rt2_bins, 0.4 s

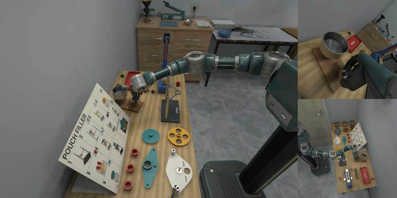R 701 -315 72, 0 -1 -100, 15 -99 1, 43, tips 15 17 124, 21 75 126, 4 75 125, -12 70 122, -27 72 109. Base. Camera 639 461 734, -3 -76 -65, -100 3 0

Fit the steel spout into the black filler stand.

0 128 128 145 128 128 128 187 129 136 126 128 122 127 128 124 127 128 127 128 128 127 128 128 128 128
